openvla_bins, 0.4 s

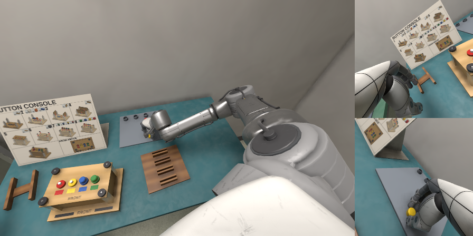R -160 97 855, 0 68 73, -70 -52 49, 18, tips 15 30 134, 26 64 135, 7 65 135, -11 43 71. L -632 300 435, 0 68 73, 39 67 -63, 44, tips 14 -20 134, 25 -80 135, 6 -81 135, -10 -43 71. Base. Head -38 47. Camera 1517, 0 -68 -73

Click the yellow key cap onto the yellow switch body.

127 120 118 128 128 128 1 129 145 123 127 124 126 127 120 125 128 128 126 128 128 128 128 128 128 108 128 128 128 128 128 128 128 128 128 128 128 128 128 128 128 128 128
